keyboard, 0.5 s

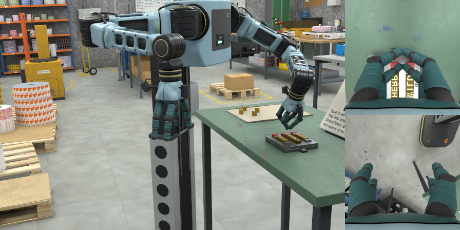R -12 298 1000, 0 100 0, 46 0 89, 112, tips 19 -66 131, 19 66 131, -19 66 131, -19 -66 131. L 445 443 1487, -11 91 40, 97 0 26, 0, tips 19 6 131, 19 -7 130, -19 -6 130, -19 7 130. Base. Camera 1369, -1 25 97, 100 4 0

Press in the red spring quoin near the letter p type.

R> a1 s1 L> a41 f7 s13 middle 0 2 0
